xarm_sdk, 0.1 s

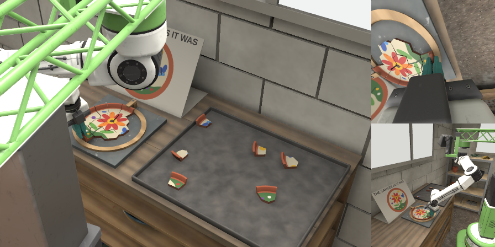R 535 334 907, 13 -7 -99, -86 49 -15, 7. Base. Camera -504 -438 1970, 72 27 -63, 36 -93 1
arm.set_servo_cartesian([534.7, 334.1, 907.4, -171.3, 0.1, -119.4])
arm.set_gripper_position(64)
base.move(0.0, 0.0, 0.0)

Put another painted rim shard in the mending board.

arm.set_servo_cartesian([537.7, 335.0, 903.0, -170.9, -0.3, -119.4])
arm.set_gripper_position(0)
